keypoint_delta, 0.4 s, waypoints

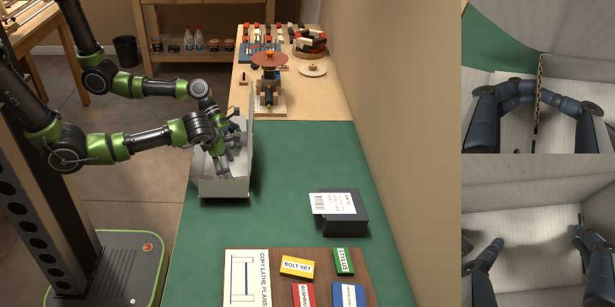R -25 791 875, 36 93 -6, -3 -5 -100, 111, tips 0 -65 145, 12 62 147, -12 63 147. L 14 795 1017, 61 79 -1, -1 0 -100, 0, tips 0 6 126, 12 -9 129, -12 -9 130. Base. Camera 813, -2 64 77, 100 3 0

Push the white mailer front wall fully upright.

R454425508496504484497495500t500505500i500498499m500492500 L502506497496503494496503503t500489493i500512495m500511494 B500500500
